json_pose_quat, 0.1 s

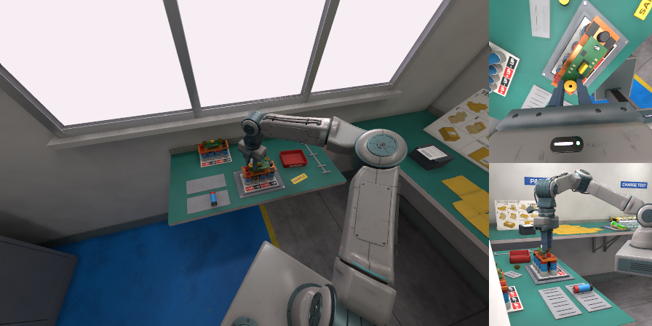R 404 417 125, -1 1 -100, -7 -100 -1, 23. Base. Head 32 50. Camera -10 192 693, 55 34 -76, 53 -85 0
{"arm": {"position": [0.404, 0.417, 0.125], "rotation": [0.003, -0.999, 0.034, 0.005], "gripper": 0.023}, "base": [0.000, 0.000, 0.000], "head": [0.562, 0.869]}

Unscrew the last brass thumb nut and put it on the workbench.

{"arm": {"position": [0.405, 0.416, 0.127], "rotation": [0.004, -0.977, -0.213, 0.002], "gripper": 0.019}, "base": [0.000, 0.000, 0.001]}
